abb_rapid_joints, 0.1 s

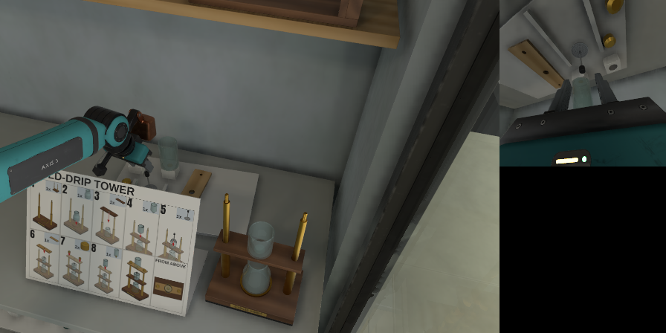R joints 5 3 103 0 49 0, 773 -59 915, 42 -4 -91, 8 100 0, 45. Camera 96 -566 1691, 70 19 -69, 31 -95 5
MoveAbsJ [4.7,3.2,103.1,-0.1,48.5,0.2], vmax, fine, tool0;
g_MoveTo 45.1;

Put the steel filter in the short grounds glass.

MoveAbsJ [4.7,3.4,103.3,-0.2,48.1,0.2], vmax, fine, tool0;
